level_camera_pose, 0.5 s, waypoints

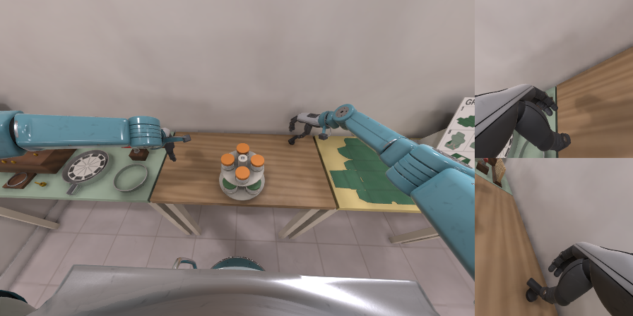R 271 515 533, -13 98 16, -58 -20 79, 33, tips 15 23 124, 21 70 125, 4 71 125. L -244 459 372, 0 100 0, 39 0 -92, 50, tips 15 -15 124, 21 -79 125, 4 -79 125. Base. Head 2 53. Camera 1372, 0 80 60, 100 0 0
R568629383487598516442480579033t500500500i500500500m500500500 L439615343500600500539500408050t500500500i500500500m500500500 B500500500 E500500

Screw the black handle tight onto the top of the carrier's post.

R568639384488598517444480580033t500499500 Lm500500501
